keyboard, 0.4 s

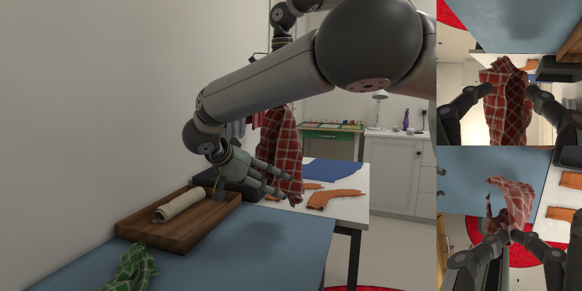R 183 41 905, 0 100 1, 24 -1 97, 0, tips 0 -9 145, 23 85 143, 0 8 146, -23 87 142. L 78 235 739, 48 61 63, -80 1 60, 40, tips 0 30 145, 23 -103 129, 0 -28 147, -23 -102 129. Camera 448, 0 19 98, 100 0 0

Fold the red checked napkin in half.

R> w1 q6 L> d4 r3 w5 i2 e4 l1
